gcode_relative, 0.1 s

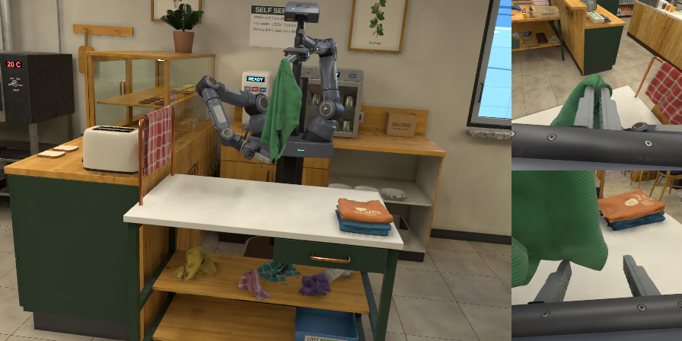R 522 -75 960, 18 92 -34, 98 -19 0, 64. L 451 -36 1392, 84 -42 -35, -45 -89 1, 6. Base. Camera 2510 82 1452, -96 -10 -27, -12 99 6

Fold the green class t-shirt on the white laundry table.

T1 G91 G1 X0.3 Y2.1 Z-0.4
T2 G91 G1 X0.0 Y0.0 Z0.0 A0.0 B0.0 C0.0 S7.4
